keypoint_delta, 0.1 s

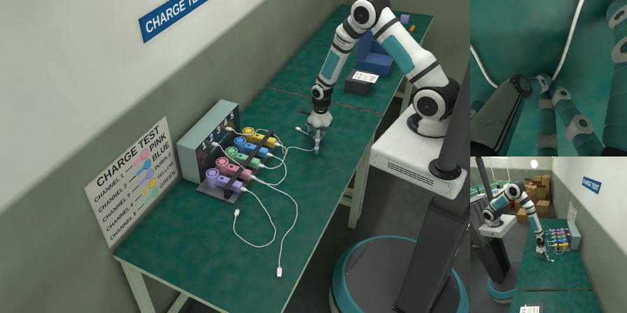R 284 1197 1484, -1 100 0, 100 0 8, 0, tips 0 -8 148, 89 -29 145, 6 2 150, -4 2 149, -89 -29 145. Base. Camera 1218, -5 65 76, 100 7 0

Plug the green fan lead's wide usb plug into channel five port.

R500502498497500500506500501t500516490i500500500m488489491r511489492l500500500 B500500500
